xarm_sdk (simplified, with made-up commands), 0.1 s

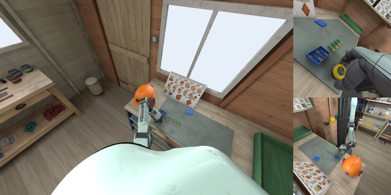R 398 -382 66, 0 1 -100, -91 -41 -1, 61, tips 20 16 149, 31 96 150, 8 96 150, -13 50 73. Base. Head -36 52. Camera 91 -44 980, 50 -36 -78, -59 -81 0
arm.set_servo_cartesian([397.9, -382.4, 66.0, -179.5, 0.4, -65.7])
arm.set_gripper_position(452)
arm.move_thumb(19.8, 15.5, 149.0)
arm.move_index(30.8, 96.2, 150.0)
arm.move_middle(8.0, 95.6, 149.8)
arm.move_ring(-13.5, 49.7, 73.0)
base.move(0.0, 0.0, 0.0)
head.move(-35.9, 51.7)

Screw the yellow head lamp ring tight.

arm.set_servo_cartesian([396.8, -382.8, 65.2, -179.7, -0.2, -44.7])
arm.set_gripper_position(443)
arm.move_thumb(19.8, 16.6, 149.0)
arm.move_index(31.2, 96.2, 150.0)
arm.move_middle(8.0, 95.8, 149.8)
arm.move_ring(-13.5, 48.6, 78.6)
head.move(-35.7, 51.7)
